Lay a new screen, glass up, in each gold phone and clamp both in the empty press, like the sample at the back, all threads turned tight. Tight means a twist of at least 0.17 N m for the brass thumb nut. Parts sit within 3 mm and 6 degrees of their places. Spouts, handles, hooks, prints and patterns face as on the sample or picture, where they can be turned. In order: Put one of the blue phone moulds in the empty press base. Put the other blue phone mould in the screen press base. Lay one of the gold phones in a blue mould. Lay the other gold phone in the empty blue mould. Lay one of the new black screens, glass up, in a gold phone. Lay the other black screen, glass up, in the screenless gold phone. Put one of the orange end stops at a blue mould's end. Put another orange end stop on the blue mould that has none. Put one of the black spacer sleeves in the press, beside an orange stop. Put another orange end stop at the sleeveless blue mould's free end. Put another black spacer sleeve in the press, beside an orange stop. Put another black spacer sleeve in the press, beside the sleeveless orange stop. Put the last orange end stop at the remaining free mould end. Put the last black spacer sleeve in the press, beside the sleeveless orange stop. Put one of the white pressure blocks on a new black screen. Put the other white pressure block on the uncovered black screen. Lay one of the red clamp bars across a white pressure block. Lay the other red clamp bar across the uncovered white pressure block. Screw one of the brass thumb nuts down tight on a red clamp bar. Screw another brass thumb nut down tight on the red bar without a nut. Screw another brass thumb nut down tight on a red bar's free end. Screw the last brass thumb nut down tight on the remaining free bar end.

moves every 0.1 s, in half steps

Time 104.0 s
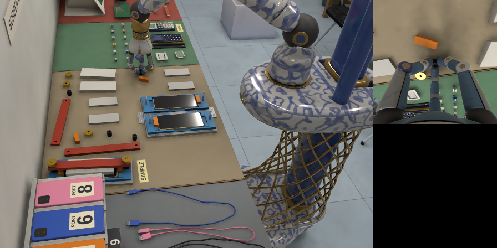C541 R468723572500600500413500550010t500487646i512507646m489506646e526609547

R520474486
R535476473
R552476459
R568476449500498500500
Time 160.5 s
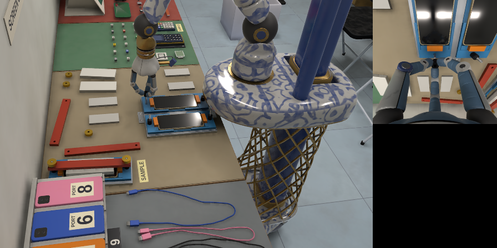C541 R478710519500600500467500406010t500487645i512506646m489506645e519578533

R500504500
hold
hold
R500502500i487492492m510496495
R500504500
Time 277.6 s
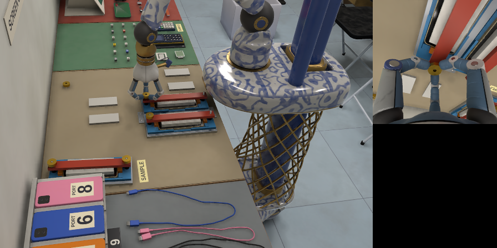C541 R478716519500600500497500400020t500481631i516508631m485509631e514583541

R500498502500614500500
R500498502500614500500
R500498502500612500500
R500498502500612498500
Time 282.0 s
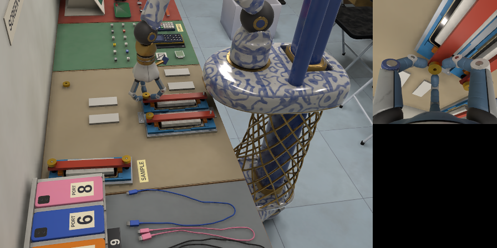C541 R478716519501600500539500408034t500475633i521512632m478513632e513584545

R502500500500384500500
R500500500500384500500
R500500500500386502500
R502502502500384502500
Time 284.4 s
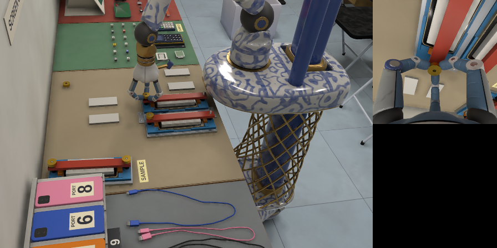C541 R478716519500600500488500401020t500481631i515509632m485510631e514583540

R500500502500616500500
R500498502500618500500
R500498502500616500500
R500500502500616500500
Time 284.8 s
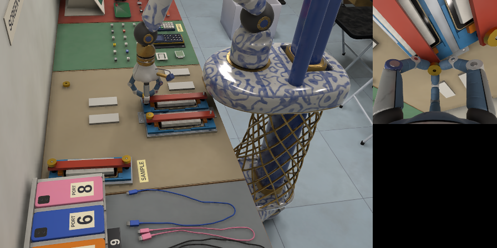C541 R478716519500600500415500448020t500481632i515509632m485509631e516583533

R502498502500616500500e514502461
R502498502498618498500
R502500502498614498500
R502500502500616500500
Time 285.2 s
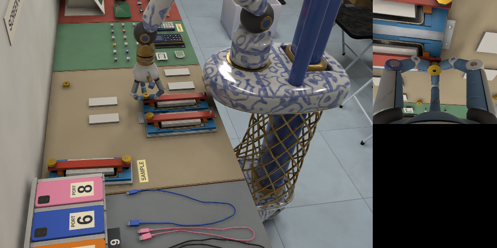C541 R478717519501600499406501533020t500481632i515509632m486509631e518584525

R502498500502618500500
R502498500500616498500i491495494m507494495
R502500500500616500500
R502500500502616500500
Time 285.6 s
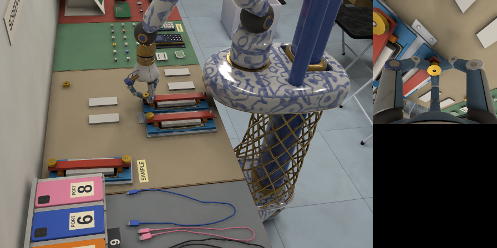C541 R478717520500600499468501595020t500481632i515509632m485509631e521585517

R502498498500616498500
R502498498500616498500
R502500498500616500500
R500500498502616500500t500505497i493496496m506495496e519520454
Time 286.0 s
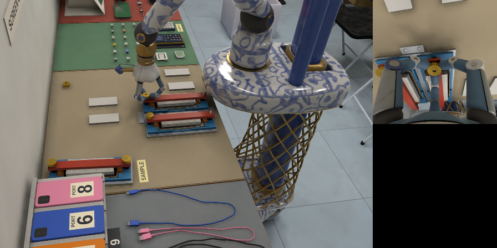C541 R478716520500600499554501584020t500481632i515509632m485509632e524588509

R500498498502616498500t500502499i498498499m502498499
R500498498500606500500t500499500i501500500m499500500
R500500500500564500500t500498500i501500500m499501500
R500500500500510500500t500498500i501501500m498500500
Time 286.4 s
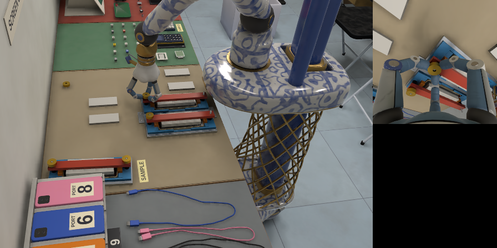C541 R478716519500600499596500528023t500479632i517509633m484510632e527592501

R500498500500452500500t500498499i502501499m498501499
R500498502500410500500t500496500i504503500m495502500
R500498502500390500500i505503499
R500496502500384500500i504502500
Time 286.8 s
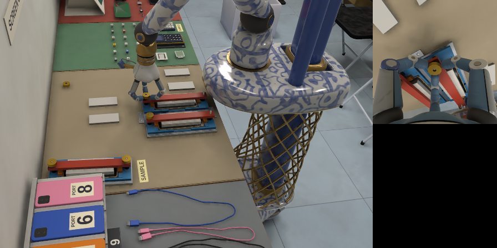C541 R478716519501600500566500575031t500476632i520512632m480512632e525589507

R500496502500382502500i502501500
R500500502500382502500
R500500500500382500500
R498498500500382500500
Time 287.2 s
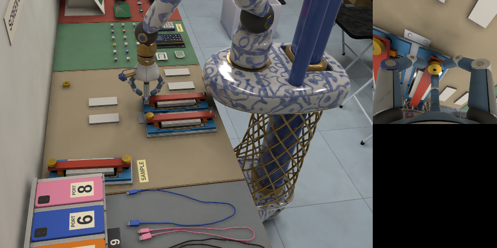C541 R478716519500600500482500598034t500475632i522513632m479512632e523586515

R498500502500384500500
R500500502498384500500
R500498500498384500500
R500498500500384500500
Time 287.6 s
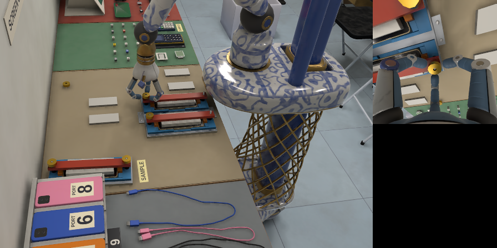C541 R478716520501600499412501548034t500475632i522513632m479512632e520583524

R498500500500382502500
R498500500500386500500e489498527
R500500500500384500500
R500500498500384500500
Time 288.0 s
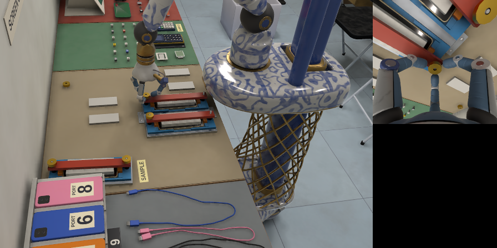C541 R478716520500600500404500471034t500475632i522513632m479512632e517583531

R500500500500384500500
R500500500500384500500
R500500498500384500500
R500500498500384500500
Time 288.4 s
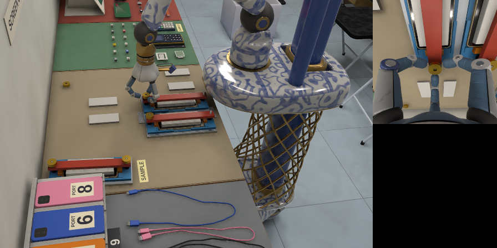C541 R478716519500600500462500407034t500475632i522513632m479512632e514583538

R502500500500384500500
R502498500500384500500
R502498500500382500500
R500500500498386500500
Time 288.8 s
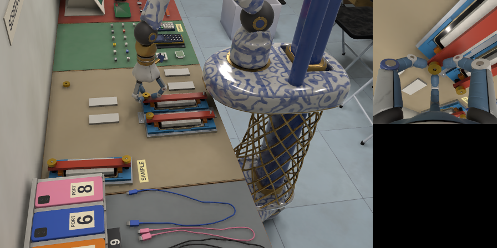C541 R478716519500600500559500419034t500475632i522513632m479512632e512584546

R502502500500384500500
R502500500500382502500
R502500500500384502500
R500502502500386500500t500503500i498499500m502499500
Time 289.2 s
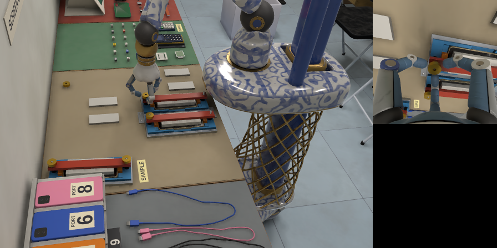C541 R478716519500600500600500495034t500475632i522513632m479512632e509586555

R500504502500384500500t500506500i496498500m504498500e486516537
R500504500500392500500
R502502500500432500500i496497500m504498500
R500500502500478500500t500498500i496497500m504497500
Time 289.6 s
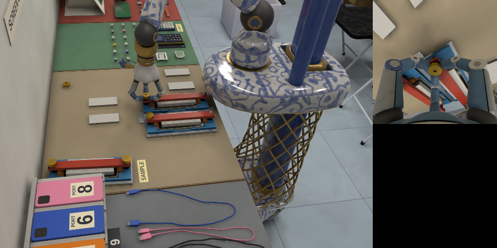C541 R478717519500600500579500561026t500480632i519511632m482511632e507590562

Ri496497500m504497500
Rt500498500i496498500m500499500
Rt500503499i497498498m503498498
Rt500506498i493496495m507496495
R500500498500508500500m508496495
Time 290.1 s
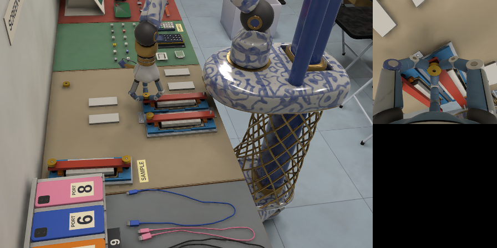C541 R478717519500600500577500564023t500479632i516509633m484509633e507590562

R500500498500550500500
R500498498500594500500t500504498i493497496
R500498498500612500500
R500498498498618500500t500505497i491497495m508495495
